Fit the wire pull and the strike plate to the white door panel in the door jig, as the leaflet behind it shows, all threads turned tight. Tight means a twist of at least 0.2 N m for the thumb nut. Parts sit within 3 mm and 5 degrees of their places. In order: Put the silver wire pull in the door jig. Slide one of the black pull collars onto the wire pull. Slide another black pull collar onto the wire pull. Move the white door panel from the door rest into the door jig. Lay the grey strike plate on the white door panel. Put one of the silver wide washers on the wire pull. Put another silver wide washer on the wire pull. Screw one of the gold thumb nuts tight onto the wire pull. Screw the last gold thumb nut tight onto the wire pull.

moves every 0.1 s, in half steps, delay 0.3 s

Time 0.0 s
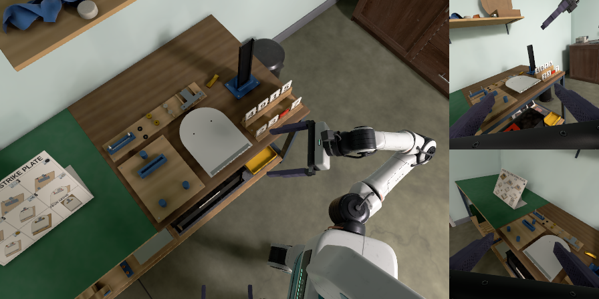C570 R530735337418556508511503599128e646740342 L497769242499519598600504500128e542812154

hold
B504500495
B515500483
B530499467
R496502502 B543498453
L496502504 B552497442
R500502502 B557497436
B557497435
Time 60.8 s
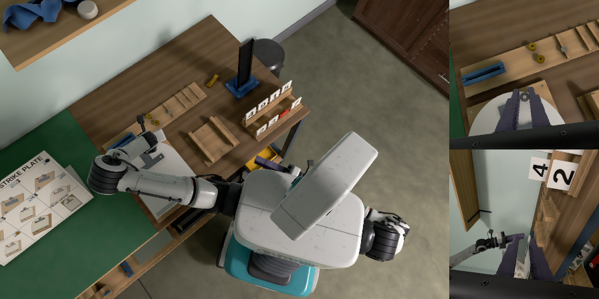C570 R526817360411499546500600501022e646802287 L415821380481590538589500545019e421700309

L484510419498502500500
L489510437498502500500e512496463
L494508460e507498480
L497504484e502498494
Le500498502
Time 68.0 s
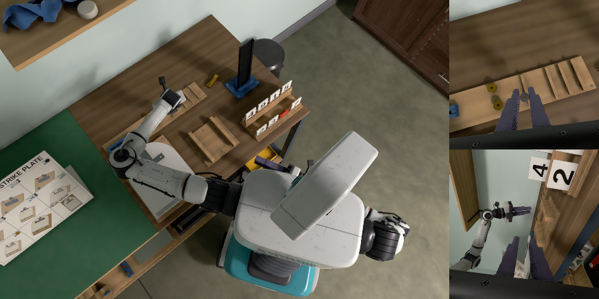C570 R526817360411499546500600501022e646802287 L431823424479590538587500549019e415744332

L491502397498526498500
L491502395498528500500
L493502398498528500500
L493502400498528500500
L493504404498526500500
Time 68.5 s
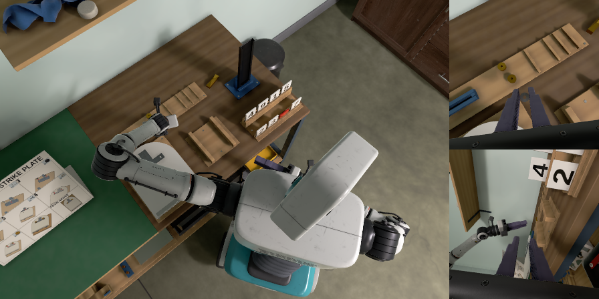C570 R526817360411499546500600501022e646802287 L429821396490590542598500521019e420703318

L494508410498524500500
L496512426498520500500
L497512446498516500500
L497506470
L498502490
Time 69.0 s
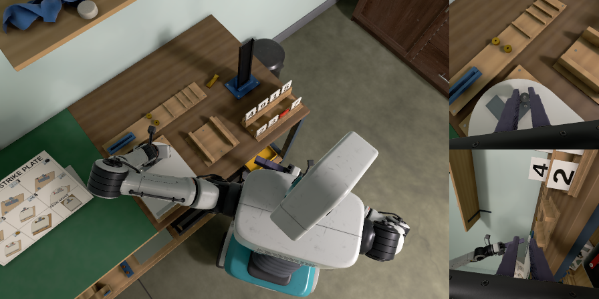C570 R526817360411499546500600501022e646802287 L427822372500590543600500499019e423696305

hold
hold
hold
hold
L501504514
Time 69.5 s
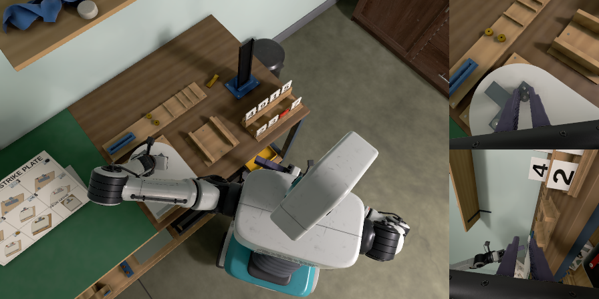C570 R526817360411499546500600501022e646802287 L427823364503591542600500492019e424695301

L503506528
L501506526
L501506516
L502508506
L500508504
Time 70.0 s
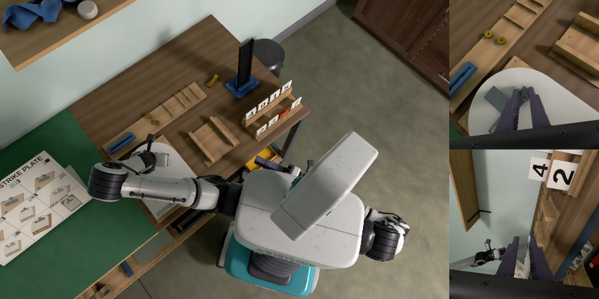C570 R526817360411499546500600501022e646802287 L427824368503591542600500492019e423696305

L498510502
L500512500
hold
L500502500
hold
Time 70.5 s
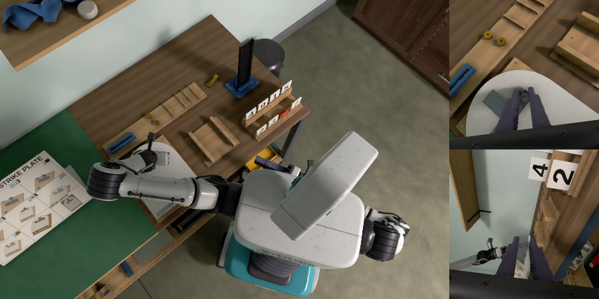C570 R526817360411499546500600501022e646802287 L427826369503591542600500492019e421699305

hold
L500502500500502500515
hold
L500502500500500500500
hold
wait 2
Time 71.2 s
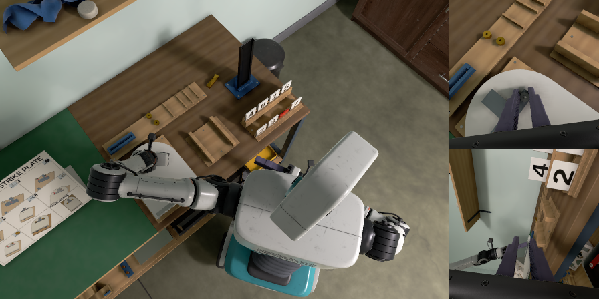C570 R526817360411499546500600501022e646802287 L427827369504591542600500491022e421700305

Le498506492
hold
Le495510484
Le493514478
Le493516478
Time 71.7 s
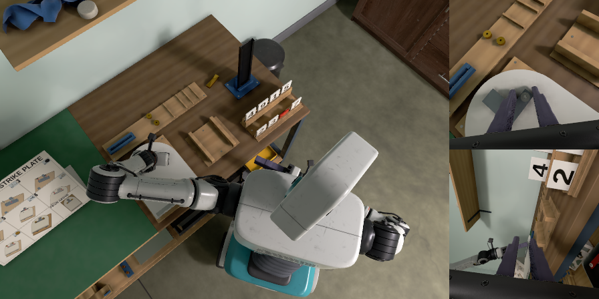C570 R526817360411499546500600501022e646802287 L427827369503591542600501491034e420701304

Le491518474
Le491522470
Le492526468
L500486502e501506474
L498460508e515472489
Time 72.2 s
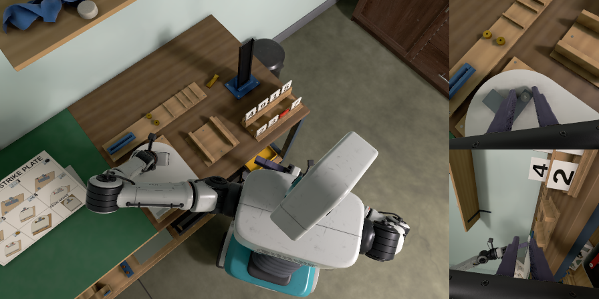C570 R526817360411499546500600501022e646802287 L427827369503591542600501491034e419704298

L493454522496492498500e514468507
L486474539490478496500
L479496555486470493500
L475504563486468493500
L475506565486466495500
